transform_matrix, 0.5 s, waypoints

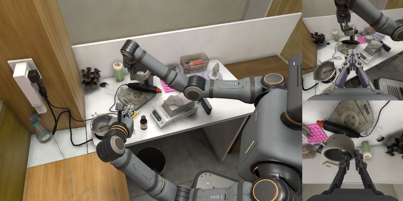R 700 -273 200, 20 -42 -88, 91 42 0, 12. L 572 27 275, 18 -93 -33, -98 -20 2, 0. Camera 313 477 899, 24 -62 -74, -94 -35 0
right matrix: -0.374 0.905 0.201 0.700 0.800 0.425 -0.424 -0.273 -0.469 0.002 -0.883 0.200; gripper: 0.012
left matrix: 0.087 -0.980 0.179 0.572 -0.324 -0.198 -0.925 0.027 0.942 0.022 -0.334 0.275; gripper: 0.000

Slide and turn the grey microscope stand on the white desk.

right matrix: -0.442 0.867 0.230 0.728 0.769 0.498 -0.400 -0.217 -0.462 0.000 -0.887 0.202; gripper: 0.000
left matrix: 0.088 -0.980 0.179 0.573 -0.323 -0.198 -0.926 0.029 0.942 0.023 -0.333 0.275
